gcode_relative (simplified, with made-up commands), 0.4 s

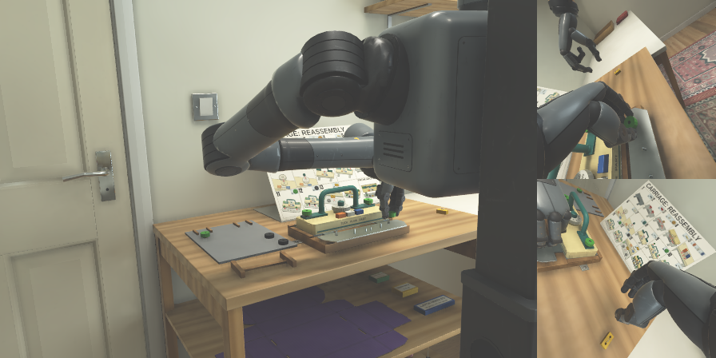R 573 -272 122, -1 0 -100, 70 71 -1, 31, tips 17 23 124, 26 70 125, 6 71 125, -13 40 66. L 443 -85 65, 1 0 -100, -48 88 -1, 17, tips 16 -25 124, 25 -61 125, 6 -56 125, -14 -42 57. Base. Camera -501 467 356, 96 -23 -18, -24 -97 -4

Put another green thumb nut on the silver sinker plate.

T1 G91 G1 X0.0 Y0.0 Z0.0 A0.0 B0.0 C0.0 S31.3
T2 G91 G1 X8.4 Y0.9 Z-3.2 A0.0 B0.0 C0.0 S2.0
